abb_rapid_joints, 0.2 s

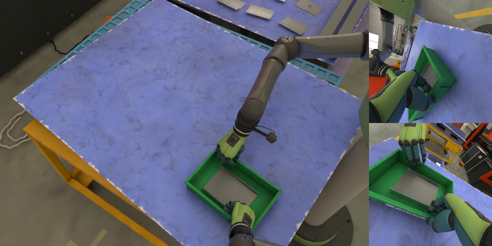R joints 80 7 -84 76 -111 64 -152, 566 128 979, -15 -5 -99, 71 69 -14, 0, tips 15 42 124, 26 53 125, 3 58 124, -13 61 121, -28 61 109. L joints 73 59 -77 71 128 -81 -130, 571 340 978, 40 -28 -88, 58 82 0, 0, tips 15 -38 124, 17 -51 124, 5 -51 125, -13 -52 122, -28 -50 109. Camera 688 665 1995, 6 -56 -83, -100 -9 -1
T_ROB_R: MoveAbsJ [79.5,6.6,-84.3,76.2,-110.7,64.3,-152.0], vmax, fine, tool0;
T_ROB_R: g_MoveTo 0.0;
T_ROB_R: Set_thumb [15.3,41.7,123.9];
T_ROB_R: Set_index [25.8,53.1,125.2];
T_ROB_R: Set_middle [3.5,58.1,124.3];
T_ROB_R: Set_ring [-13.0,61.1,121.0];
T_ROB_R: Set_little [-27.8,61.1,108.8];
T_ROB_L: MoveAbsJ [72.8,59.2,-77.1,71.0,128.1,-80.6,-130.0], vmax, fine, tool0;
T_ROB_L: g_MoveTo 0.0;
T_ROB_L: Set_thumb [14.7,-37.9,124.2];
T_ROB_L: Set_index [17.2,-50.8,123.8];
T_ROB_L: Set_middle [5.5,-51.4,125.1];
T_ROB_L: Set_ring [-13.2,-51.8,121.7];
T_ROB_L: Set_little [-27.9,-49.8,108.8];

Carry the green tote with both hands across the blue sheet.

T_ROB_R: MoveAbsJ [79.5,6.6,-84.4,76.2,-110.7,64.4,-151.8], vmax, fine, tool0;
T_ROB_R: Set_thumb [14.7,41.1,123.9];
T_ROB_R: Set_index [20.9,55.0,125.3];
T_ROB_R: Set_middle [3.6,59.1,124.3];
T_ROB_R: Set_ring [-13.0,62.0,121.0];
T_ROB_R: Set_little [-28.0,62.2,108.8];
T_ROB_L: MoveAbsJ [72.6,58.9,-77.1,70.6,128.1,-80.6,-129.5], vmax, fine, tool0;
T_ROB_L: Set_thumb [14.7,-37.3,123.8];
T_ROB_L: Set_index [17.1,-51.8,123.8];
T_ROB_L: Set_middle [4.9,-52.0,125.1];
T_ROB_L: Set_ring [-13.2,-52.8,121.7];
T_ROB_L: Set_little [-27.7,-49.7,108.7];
